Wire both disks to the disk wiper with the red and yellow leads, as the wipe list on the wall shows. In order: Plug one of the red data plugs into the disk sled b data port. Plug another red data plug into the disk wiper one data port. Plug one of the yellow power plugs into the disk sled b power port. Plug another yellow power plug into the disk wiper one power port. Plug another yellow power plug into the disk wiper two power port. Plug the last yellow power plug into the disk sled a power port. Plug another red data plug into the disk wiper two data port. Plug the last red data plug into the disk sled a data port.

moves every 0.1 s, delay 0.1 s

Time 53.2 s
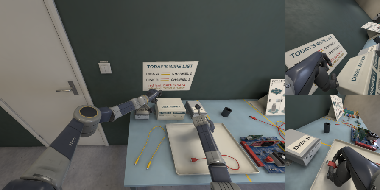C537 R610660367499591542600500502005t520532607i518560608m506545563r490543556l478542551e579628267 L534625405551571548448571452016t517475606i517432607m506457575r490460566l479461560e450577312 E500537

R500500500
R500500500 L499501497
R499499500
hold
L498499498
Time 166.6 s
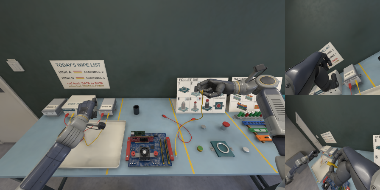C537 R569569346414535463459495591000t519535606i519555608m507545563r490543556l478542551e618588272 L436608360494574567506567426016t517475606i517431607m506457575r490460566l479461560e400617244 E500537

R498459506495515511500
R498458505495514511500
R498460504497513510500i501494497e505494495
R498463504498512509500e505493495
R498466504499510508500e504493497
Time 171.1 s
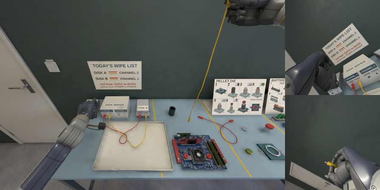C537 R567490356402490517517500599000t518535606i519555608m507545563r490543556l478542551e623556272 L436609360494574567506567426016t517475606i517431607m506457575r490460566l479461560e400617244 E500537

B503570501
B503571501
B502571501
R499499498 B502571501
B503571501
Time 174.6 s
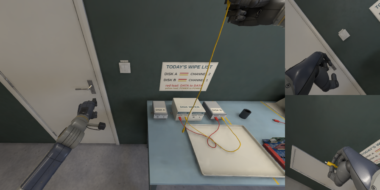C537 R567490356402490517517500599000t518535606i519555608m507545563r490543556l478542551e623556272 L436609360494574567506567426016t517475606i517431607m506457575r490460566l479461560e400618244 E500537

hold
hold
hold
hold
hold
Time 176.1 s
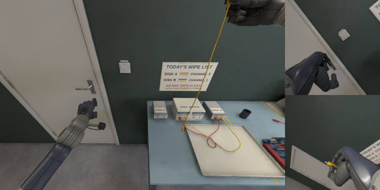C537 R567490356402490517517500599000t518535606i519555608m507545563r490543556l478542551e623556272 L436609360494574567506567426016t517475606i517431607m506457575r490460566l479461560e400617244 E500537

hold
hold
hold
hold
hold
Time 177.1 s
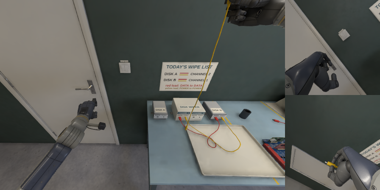C537 R567490356402490517517500599000t518535606i519555608m507545563r490543556l478542551e623556272 L436609360494574567506567426016t517475606i517431607m506457575r490460566l479461560e400617244 E500537

hold
Re496506509
Re491516518
Re488517523
Re484517525
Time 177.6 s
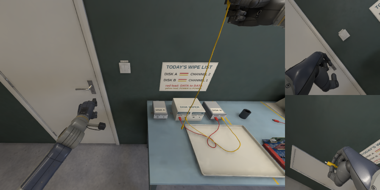C537 R567490356402490517517500599000t518535606i519555608m507545563r490543556l478542551e621560276 L436609360494574567506567426016t517475606i517431607m506457575r490460566l479461560e401618244 E500537

Re482514526
Re481514524
Re480512523
R498499497e478510523
R491500487e486511513
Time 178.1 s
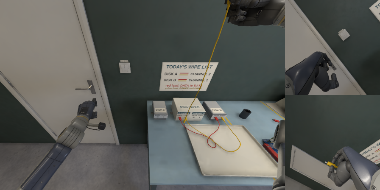C537 R567490356402490517517500599000t518535606i519555608m507545563r490543556l478542551e612568288 L436609360494574567506567426016t517475606i517431607m506457575r490460566l479461560e401617244 E500537

R482502475
R478502474
R478502480
R479503487
R478503490500500500500
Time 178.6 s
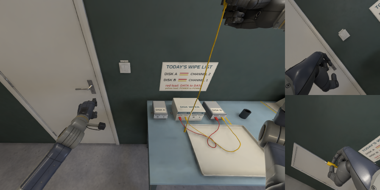C537 R558491347402489517518500598000t518535606i519555608m507545563r490543556l478542551e609573291 L436609360494574567506567426016t517475606i517431607m506457575r490460566l479461560e401618244 E500537

R478503488
R479503484
R479502479
R478502474
R478503471t500506498e504498496
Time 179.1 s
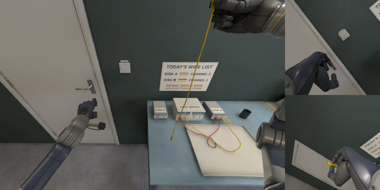C537 R547493340402489518518500598000t518535606i519555608m507545563r490543556l478542551e608575291 L436609360494574567506567426016t517475606i517431607m506457575r490460566l479461560e401617244 E500537

R478503468
R478503468
R478503469500500500500
R478502476
R479504485500500499500
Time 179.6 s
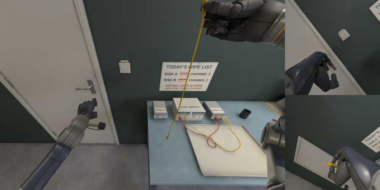C537 R533495322402489518518500598000t517535607i519555608m507545563r490543556l478542551e610572290 L436609360494574567506567426016t517475606i517431607m506457575r490460566l479461560e401617244 E500537

R486520493500500498500
R496540497499500497500e501534490
R508549497499500496500e503546480
R517548495499500494500t501507497i502492495e504550474
R525545494499500492500t501508496i502491494e503545469
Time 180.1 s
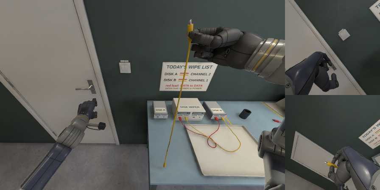C537 R530510320402493519519500598000t517535607i519555608m507545563r490543556l478542551e610584286 L436609360494574567506567426016t517475606i517431607m506457575r490460566l479461560e401617244 E500537

R530542493499500491500t501510496i502490494
R533539493498500491500t501511495i502489493
R534538495498501491500t502513494i503488492
R534538498497503490500t502514493i503487491
R535537500496505490500
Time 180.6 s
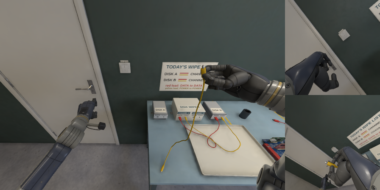C537 R548537317403511520520500598000t518535606i519555608m507545563r490543556l478542551e608609265 L436609360494574567506567426016t517475606i517431607m506457575r490460566l479461560e401617244 E500537

R535536503496507490500
R535536506495509490500
R536535508495510490500
R536534509495510490500e496509482
R535534510494511490500e496508483
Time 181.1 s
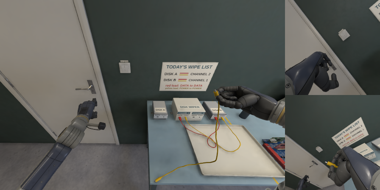C537 R566556320409528532534503594000t518535606i519555608m507545563r490543556l478542551e605616256 L436609360494574567506567426016t517475606i517431607m506457575r490460566l479461560e401617244 E500537

R535535510495511490500
R535535509495511490500
R535534509495511490500t501512494i502488492 L501500499
R535534510495511489500t502513493i503486491 L516500506500504500500
R535535510495511490500 L535500515501510500500
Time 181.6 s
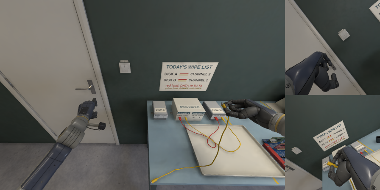C537 R587576327424547545553504585000t518535606i519555608m507545563r490543556l478542551e600622248 L436609360494574567506567426016t517475606i517431607m506457575r490460566l479461560e401618244 E500537

R534535511494511490500 L544500519501512500500
R532536511494512490500i502487491e492506493 L546500520501512500500e501492535
R527537512493513491500 L546500519501512500500
R521538513492514492500 L546500519501513499500
R513537514491515493500 L545501519501513499500
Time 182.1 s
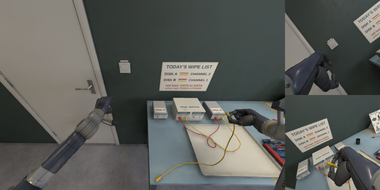C537 R605597334445565552570502571000t518535606i519555608m507545563r490543556l478542551e595626244 L459609370508574567491567427016t517475606i517431607m506457575r490460566l479461560e402614261 E500537

R507536515491515493500 L545502519501512500500e510488534
R504535516490516494500 L545503519501512500500e512487534
R502535516490516495500 L545505519501513499500e514488532
R501535515490515495500 L545507520501512499500e517489531
R502535515490515495500 L544508520501512499500e520488531
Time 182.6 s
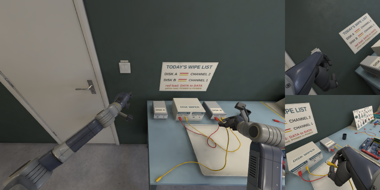C537 R611619343468580551588504548000t518535606i519555608m507545563r490543556l478542551e588629247 L486611381525573564474568432016t517475606i517431607m506457575r490460566l479461560e408608280 E500537

R502535516490516495500i502487492 L544509519501512499500e522487529
R501535517490516495500t501508496i502491494 L544511519502512499500e525486528
R501536519491516495500 L544512519502512500500e529484528
R502538521491516495500t501507497i500492495 L543514519501512500500
R501539526493514497500t502509495i499491494 L543514519500512499500
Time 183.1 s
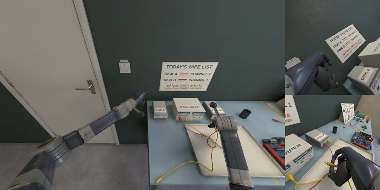C537 R613639352490591541598503519000t518535607i522555608m507545563r490543556l478542551e587628255 L511617393539572558460570441016t517475606i517431607m506457575r490460566l479461560e421600297 E500537

R500538530496511498500t502511495i499490494 L543514519500512499500
R500530526498508499500t502512494i501489493 L538512517501510499500
R500520519499505500500t502513493i502487492 L532510515501509500500
R500513514500503500500i503487491 L527509512501508500500
R499507507t502512494i503488492 L516503507501505499500
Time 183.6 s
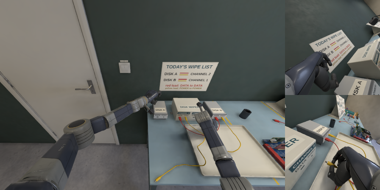C537 R614658366500594534600500500000t518535606i519555608m507545563r490543556l478542551e587622270 L534625402551571548448570451016t517475606i517431607m506457575r490460566l479461560e445589308 E500537

Rt501508497i502492495 L504500501
R499498499501500500500t500506497i501493496
hold
hold
hold
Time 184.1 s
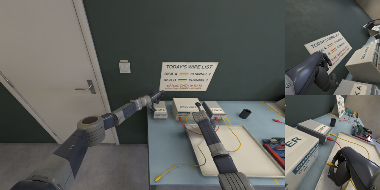C537 R614660368500594535600500499000t518535607i519555608m507545563r490543556l478542551e587621272 L539626405554570546447571454016t517475606i517431607m506457575r490460566l479461560e454588309 E500537

hold
L498500497
hold
hold
hold
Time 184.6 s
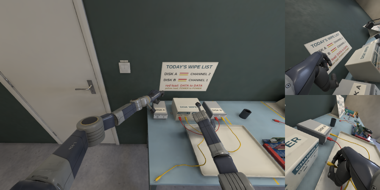C537 R614660368500594534600500499000t518535606i519555608m507545563r490543556l478542551e587621272 L539626404554571546447571453016t517475606i517431607m506457575r490460566l479461560e453588309 E500537

hold
R501499508497501500500t501508497
R503499518494501500500t501509496i502491495
R501498522495501500500t501510495i502490494
R500498519
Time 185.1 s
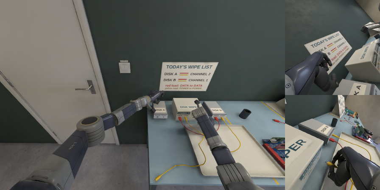C537 R615660374501596529600500498000t518535607i519555608m507545563r490543556l478542551e587617278 L539626404554571546447571453016t517475606i517431607m506457575r490460566l479461560e453588309 E500537

R499497510t501512494i502489492
R499497502t501509496i502491494
hold
R500499498
hold
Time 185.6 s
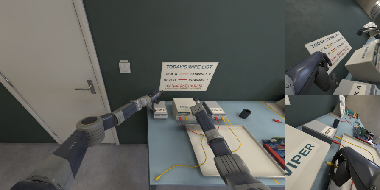C537 R615660378501596528600500497000t518535607i519555608m507545563r490543556l478542551e586613284 L539626404554571546447571454016t517475606i517431607m506457575r490460566l479461560e453588309 E500537

hold
R499500500498500500500
R499500502497501500500
R499499502498501500500
R498498502
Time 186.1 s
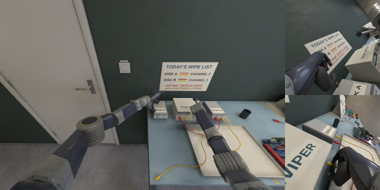C537 R615661379501597526600500496000t518535606i519555608m507545563r490543556l478542551e586611286 L539626404554571546447571453016t517475606i517431607m506457575r490460566l479461560e453588309 E500537

R499498501
R499498501
hold
Rt502510495i502490494
Rt502509496i502491495
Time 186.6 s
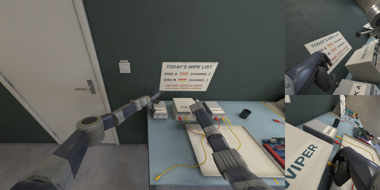C537 R615660380501597525600500496000t518535606i519555608m507545563r490543556l478542551e585610288 L539626404554571546447571453016t517475606i517431607m506457575r490460566l479461560e453588309 E500537

hold
R499499500t502512494i502488492
R499498501499500500500t502518490i502483488l500500501
R498498503498501500500t503521487i503481485
R498498504497502499500t503523485i504479483
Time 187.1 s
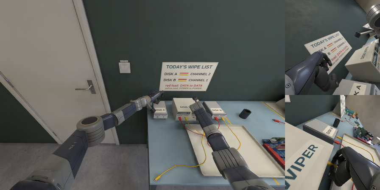C537 R615660380501597524600500496000t518535606i519555608m507545563r490543556l478542551e585610288 L539626404554571546447571453016t517475606i517431607m506457575r490460566l479461560e453588309 E500537

R499498504t504525483i505477481l501500500
R500498504499501500500
hold
hold
R500498502
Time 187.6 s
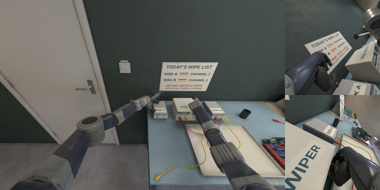C537 R615660381501598521600500494000t517536606i519555608m507545563r490543556l478542551e584606293 L539626405554571546447571454016t517475606i517431607m506457575r490460566l479461560e454588310 E500537

hold
hold
R500498504499500500500
R500498506498500500500
hold
hold
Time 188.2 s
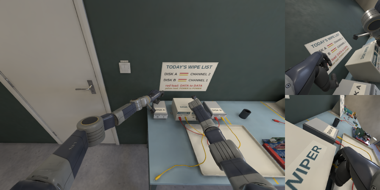C537 R615660382501598519600500494000t516536606i519555608m507545563r490543556l478542551e583605294 L539626405554570546447571454016t517475606i517431607m506457575r490460566l479461560e454588310 E500537

hold
L499499499
hold
hold
hold
R499497500t505520488i505480485 L484496499
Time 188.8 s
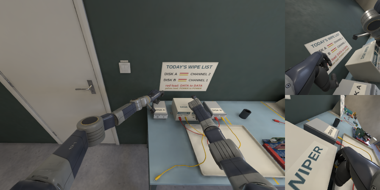C537 R615660382501598519600500494000t516536606i519555608m507545563r490543556l478542551e582604294 L539626405554571546447571453016t517475606i517431607m506457575r490460566l479461560e454588309 E500537

R499497498t502508496i502491495 L470493499
R499498497t500499500i500501500 L463492499
R499498497t500498500i500502500 L464491498500500500500
R499498496t499497500i499503500 L465491499
R499496495t499496501i499503500 L466492499
